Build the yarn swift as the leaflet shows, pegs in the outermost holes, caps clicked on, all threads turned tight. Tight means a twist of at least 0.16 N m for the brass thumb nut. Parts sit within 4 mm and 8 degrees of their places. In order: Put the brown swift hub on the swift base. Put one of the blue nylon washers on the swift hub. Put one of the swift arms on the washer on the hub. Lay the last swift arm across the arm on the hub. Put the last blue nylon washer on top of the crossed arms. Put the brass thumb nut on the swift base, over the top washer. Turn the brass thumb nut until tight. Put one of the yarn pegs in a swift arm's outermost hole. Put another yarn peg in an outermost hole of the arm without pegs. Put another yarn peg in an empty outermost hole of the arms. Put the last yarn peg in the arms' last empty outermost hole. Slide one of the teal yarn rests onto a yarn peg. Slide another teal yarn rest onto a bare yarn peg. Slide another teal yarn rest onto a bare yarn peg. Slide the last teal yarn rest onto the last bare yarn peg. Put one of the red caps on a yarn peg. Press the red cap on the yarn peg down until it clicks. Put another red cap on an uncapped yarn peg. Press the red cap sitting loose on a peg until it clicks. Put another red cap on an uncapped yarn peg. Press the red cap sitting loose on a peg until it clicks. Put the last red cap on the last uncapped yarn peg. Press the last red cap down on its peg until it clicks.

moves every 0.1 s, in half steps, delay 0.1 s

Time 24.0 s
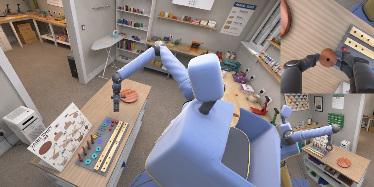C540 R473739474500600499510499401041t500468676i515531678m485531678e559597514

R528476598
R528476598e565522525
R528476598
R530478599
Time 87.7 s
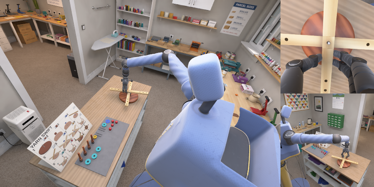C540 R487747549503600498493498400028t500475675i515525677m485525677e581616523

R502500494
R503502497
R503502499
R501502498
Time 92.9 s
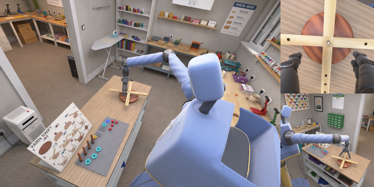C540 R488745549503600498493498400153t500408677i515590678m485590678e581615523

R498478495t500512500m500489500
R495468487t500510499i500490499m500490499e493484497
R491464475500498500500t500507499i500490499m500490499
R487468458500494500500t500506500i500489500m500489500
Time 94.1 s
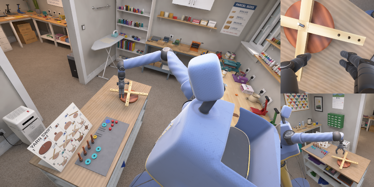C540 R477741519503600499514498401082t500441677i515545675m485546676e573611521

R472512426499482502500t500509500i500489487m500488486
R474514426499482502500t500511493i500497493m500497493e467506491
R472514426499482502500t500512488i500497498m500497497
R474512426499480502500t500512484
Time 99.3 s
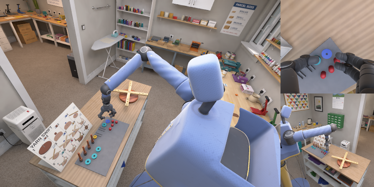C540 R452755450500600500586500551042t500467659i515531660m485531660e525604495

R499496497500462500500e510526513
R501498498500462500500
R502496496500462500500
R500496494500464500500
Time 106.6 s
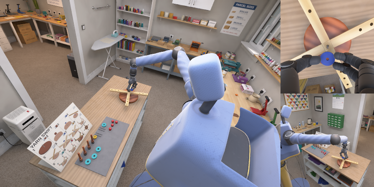C540 R505740544500600500556500583033t500472658i515527659m485526659e602607525

hold
hold
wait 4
R499498497
R496500500501500503500
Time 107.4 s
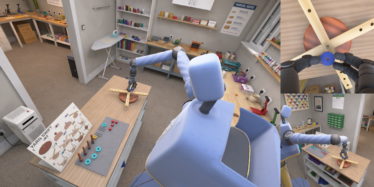C540 R505740544500600500556500583033t500472658i515527659m485526659e601608525

R487502505502500505500
R481504509504500506500e489504500
R478506510506500507500
R481506509506500507500
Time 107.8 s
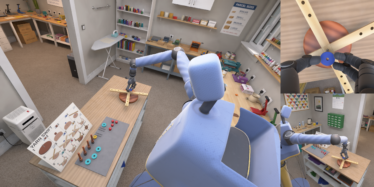C540 R501742546496600503556500583033t500472658i515527659m485526659e600608525

R489504506
R494500504503500503500
R496500498
R500502496
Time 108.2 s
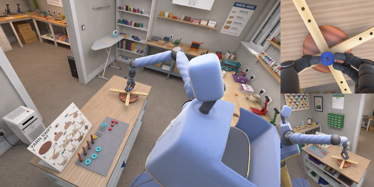C540 R499743548494600504556500583033t500472658i515527659m485526659e600609525

R500502496
R501502498
R501504498
R502504496
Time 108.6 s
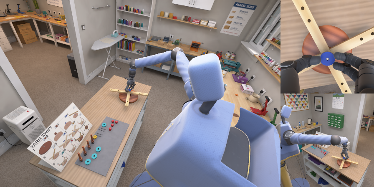C540 R499745548494600505556500583033t500472658i515527659m485526659e600610525

hold
hold
hold
hold
R499508497
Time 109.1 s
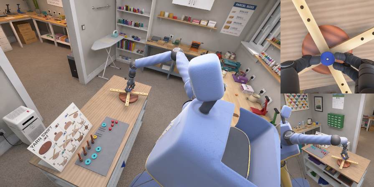C540 R499745547494600505556500583033t500472658i515527659m485526659e600610525

R499518497
R502522496
R502520496
R501514498
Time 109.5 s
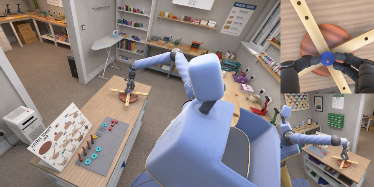C540 R499750547494600504556500583033t500472658i515527659m485526659e599613526

R499508497t500502499i500499500m500499500
Rm500500501
hold
hold
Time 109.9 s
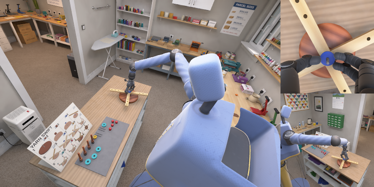C540 R499751547494600505556500583033t500472658i515527660m485526659e598613526

R501500498t500501500i500499500
R501496498t500500501i500499500m500499500
Rt500498500i500502500m500502500
Rt500497500i500503500m500503500
Rt500495500i500505500m500505500
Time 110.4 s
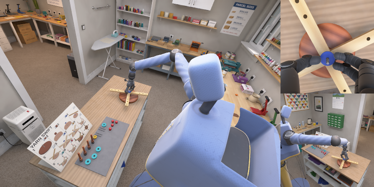C540 R499751548494600504556500583034t500471658i515528660m485527659e598613526

R502496496t500494501i500505500m500506501
R502486496t500494501m500507501
R502476496m500506502
R499462497t500499500m500502501
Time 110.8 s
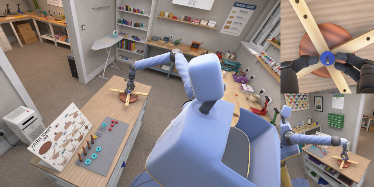C540 R499750548494600505556500583046t500464659i515533660m485533659e599612526

R499454497m500499500
R500458496t500501500
R500470496t500501500m500499500
R499482497
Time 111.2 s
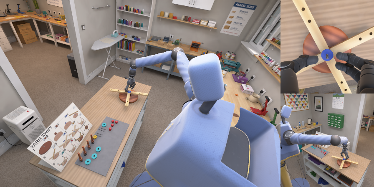C540 R499742547493600505556500583047t500464659i515533660m485534660e601609525

hold
hold
hold
Rt500494507i500507507m500507507
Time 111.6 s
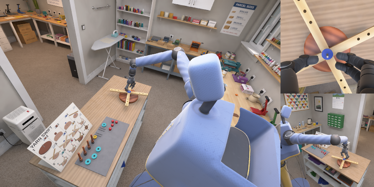C540 R499741548494600504556500583046t500465659i515533660m485534660e601608525

Rt500477517i500524517m500524517
Rt500458518i500544518m500543518
Rt500453509i500547509m500546509
Rt500468501i500531501
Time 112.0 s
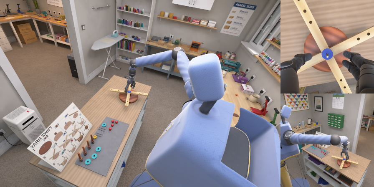C540 R499741547494600504556500583130t500424679i515577680m485576680e601608525

Rt500484498i500514499m500514499
hold
hold
R500484496t500505500i500495500m500496500
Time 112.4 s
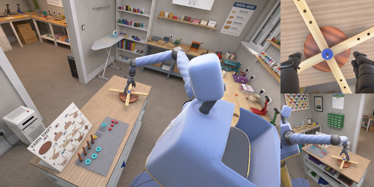C540 R499741547494600504556500583153t500408677i515591678m485591678e601608525

R496470490t500512500i500488500m500488500
R487462469500504500500t500512500e488484497
R477462447498510499500t500510499i500490499m500490499e482484497
R465470427498516499500t500507499i500490499m500490499e471490497
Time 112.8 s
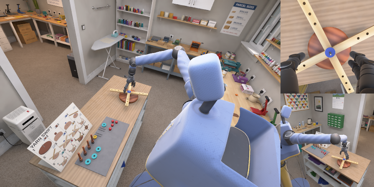C540 R496734542494600504559500581134t500422677i515578678m485578678e600605525

R458484413498520499500t500506500i500489500m500489500
R456496408498522499500t500506500i500488500m500488500
R456502408497522501500t500506500i500488500m500488500
R458506409497524501500t500507500i500488500m500488500
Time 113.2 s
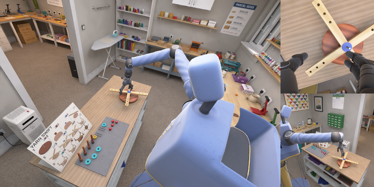C540 R487733522494600504572501570111t500430677i515563678m485563678e592605524

R457506406496524498500t500508500i500488500m500488500e442510493
R456506408498526499500t500508500i500488500m500488500e437510491
R456506408497526501500t500509500i500488500m500488500e437514489
R458508409497528501500t500509500i500488500m500488500
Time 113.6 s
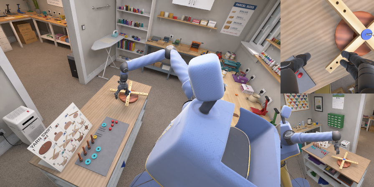C540 R479734505495600504583502556090t500438677i515550678m485550678e582606522

R458508409497528501500t500510500i500488500m500488500
R456504408498528499500t500509500i500488500m500488500
R458506409496528498500t500511500i500488500m500488500
R456506408497528501500t500512500i500495500m500495500e431516478
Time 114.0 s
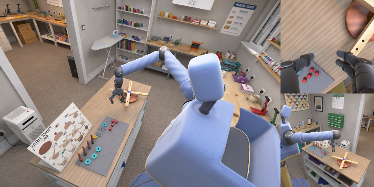C540 R469737483497600502594502535061t500451677i515534678m485534678e564610518

R458506409498528499500t500512500i500495500m500495500e428514474
R457506406498528499500t500512500e425518471
R456508408498528499500t500501500i500498500m500498500
R456508408498528499500t500502499i500496499m500496499
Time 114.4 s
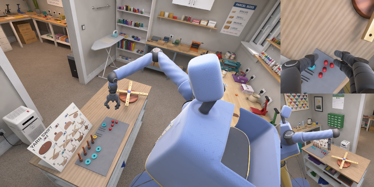C540 R460739463498600502599502513043t500464677i515530678m485530678e547613511

R457506406497528501500t500502500i500499500m500499500
R458506409497528501500t500505500i500498500m500498500
R458506409498528499500t500504500i500499500e429518457
R458508409498526499500t500501500i500501500m500501500e424496449
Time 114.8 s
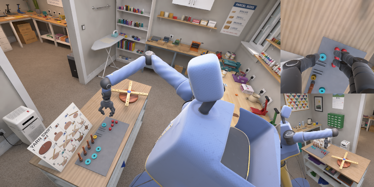C540 R450741443499600501600501492038t500467676i515528678m485528678e532618502

R456506408500524500500t500503500i500499500m500499500e424484444
R458506409500524500500t500502500i500501500m500501500e428502444
R458508409498524499500m500501500e436522450
R460512414498522499500e441530449
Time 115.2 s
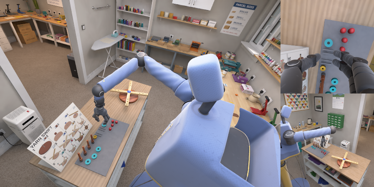C540 R441743423500600500596500473037t500469676i515528678m485528678e515618489

R460514418500520500500e437508439
R466520425500518500500e441492439
R470520436500514500500e454504450
R480528450500508500500e467528465
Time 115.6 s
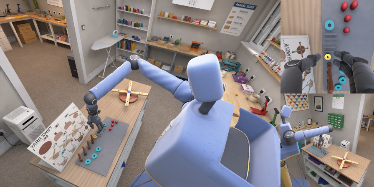C540 R434748407501600500592499460037t500469676i515529678m485529678e503618476

R486530466e479528478
R492528482499500502500
R498522490
R499514497
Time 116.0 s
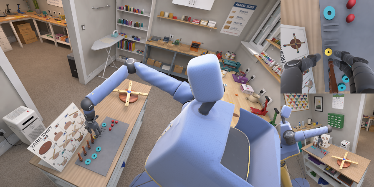C540 R431754402500600500591500459037t500469676i515529678m485529678e500623472

R501506498
hold
hold
hold
R503510497500504500500
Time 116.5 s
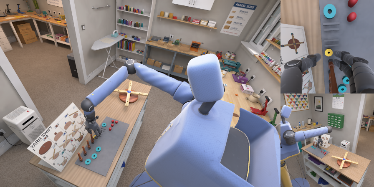C540 R431755402500600500591500459037t500469676i515529678m485529678e500624472

R505522498500510500500
R505534498500512500500
R503538499500510500500
R501532498500506500500
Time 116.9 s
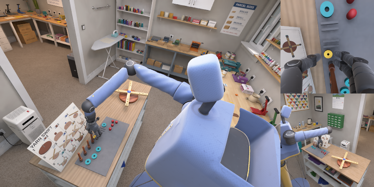C540 R432760402500600500589500454037t500469676i515529678m485529678e500628472

R502522496
R502508496
hold
Rt500505500i500496500m500496500
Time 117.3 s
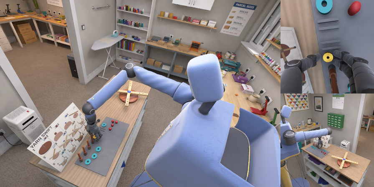C540 R432765402500600499587500451037t500469676i515528678m485529678e500632472

hold
Rt500505500i500496500m500496500
Rt500505500i500496500m500495500
Rt500505500i500496500
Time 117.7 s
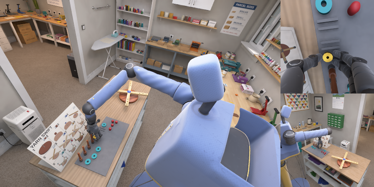C540 R432765402500600499587499451029t500475677i515525678m485526678e500632472

Rt500499500i500495500m500495500
Rt500499500i500495500m500495500
Ri500501500m500495500
Rm500494500
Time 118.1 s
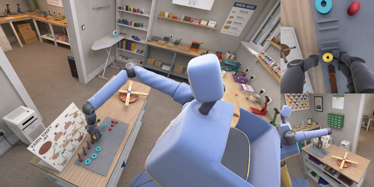C540 R432765402500600499587499451026t500474677i515522678m485523678e500632472

hold
Rm500493500
R498502499m500493499
Rm500492499
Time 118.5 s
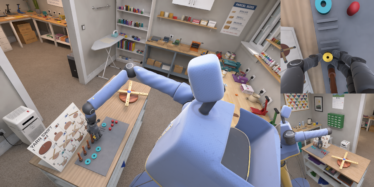C540 R433765402501600499587499451027t500474677i515524678m485522679e500632472

Rm500491499
Rm500495499
Rt500508498i500494499m500492497
Rt500516495i500489497m500486495
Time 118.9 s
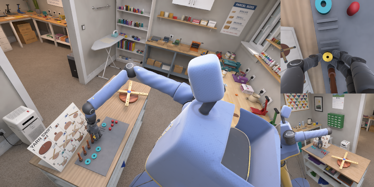C540 R432765402501600499587499451024t500475677i515523678m485520679e500632472

Rt500520492i500485495m500482493
Rm500484494
Ri500485495m500484494
Rt500518493
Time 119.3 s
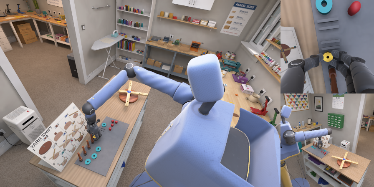C540 R432765402500600499587499451019t500478676i515522678m485517678e500632472

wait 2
R501486498
R502470501502500501500
R509452515502498501500t500513496i500489497m500488496
R518440534500494500500t500512496i500490497m500489496
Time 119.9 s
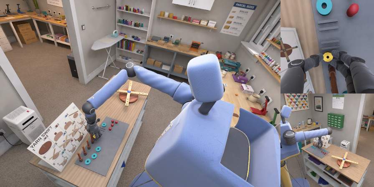C540 R432763403500600500587500451019t500478676i515522678m485517678e500630472

R533442557500484500500t500514495i500488496m500487496e543448548
R541452578500476500500t500517493i500487495m500486494e553448555
R546464586501472498500t500519492i500485494m500484494e562458560
R547474589501472498500e563468557
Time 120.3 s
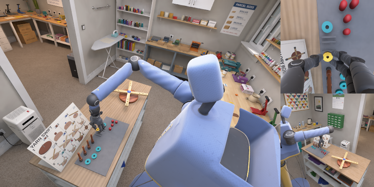C540 R439751415499600500592501461020t500477676i515521678m485517678e509619483

R549480590501470498500i500486495m500485494e568470556
R548480587501470498500e567470552
R549480592500468500500e569470548
R549480590500468500500
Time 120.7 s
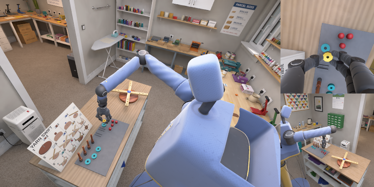C540 R449746436500600500599500483019t500478676i515521678m485517678e524612495

R549480590501468498500
R547480589501466498500
R547478591501466498500
R549480590501466498500e571470532
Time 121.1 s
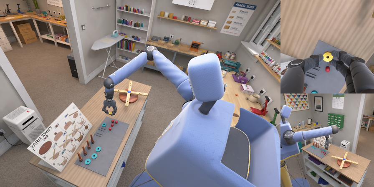C540 R459743456500600500600500508019t500478676i515521678m485517678e540605506

R549480590500466500500
R547478589500464500500
R549478590501464498500
R549480590501466498500
